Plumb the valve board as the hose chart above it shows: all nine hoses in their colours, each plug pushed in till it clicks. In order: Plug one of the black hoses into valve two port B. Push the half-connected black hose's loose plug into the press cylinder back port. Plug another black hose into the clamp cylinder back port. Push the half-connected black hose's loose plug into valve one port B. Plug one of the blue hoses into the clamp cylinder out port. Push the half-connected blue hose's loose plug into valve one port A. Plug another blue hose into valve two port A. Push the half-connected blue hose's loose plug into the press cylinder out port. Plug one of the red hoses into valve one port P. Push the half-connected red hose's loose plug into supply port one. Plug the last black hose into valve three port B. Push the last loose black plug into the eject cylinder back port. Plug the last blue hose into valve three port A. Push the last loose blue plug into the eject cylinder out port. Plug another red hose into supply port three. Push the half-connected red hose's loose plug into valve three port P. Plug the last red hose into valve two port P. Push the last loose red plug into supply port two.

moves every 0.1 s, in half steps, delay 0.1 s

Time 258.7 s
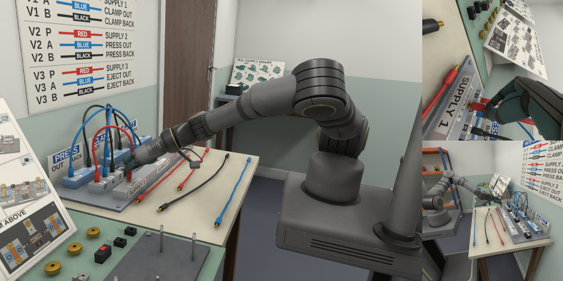C518 R454583435438567541435487425000t512533605i513547606m506537557e548518388

R502524502t502511496i502489496e493534485
R502526502e493534485
Rt504512496i503485495m500500499e495526489
hold
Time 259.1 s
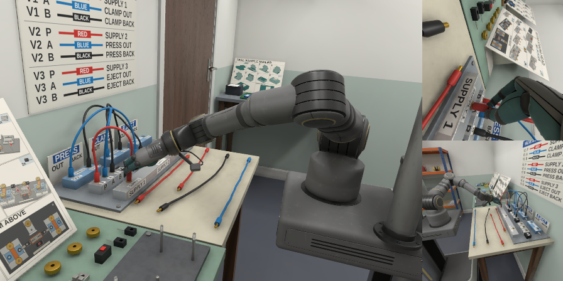C518 R454584435438567542435487425000t509535604i513550606m506537557e547523385

Rt505513495i503483493m500500498
Rt505514495i503481493
Rt505515494i503480492
hold
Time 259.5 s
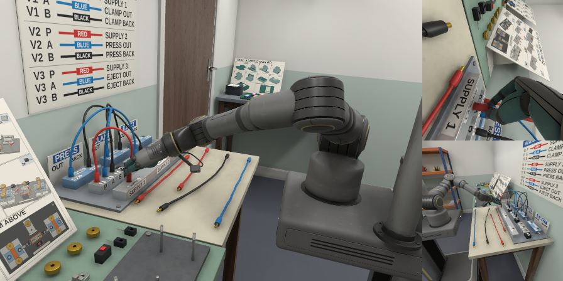C518 R454585435438567541435486425000t509536604i513550606m506537556e547524385

Rt505516493i501477490m500501498
hold
Rt509517493i497477490
R499504508
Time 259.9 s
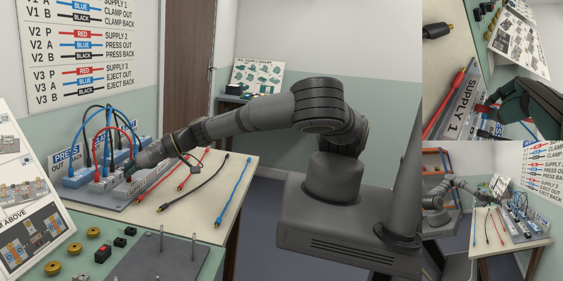C518 R454586434438567541435487425000t504537603i516550607m506538554e547524384

R499498508
R499492508
R499490508
R501488508
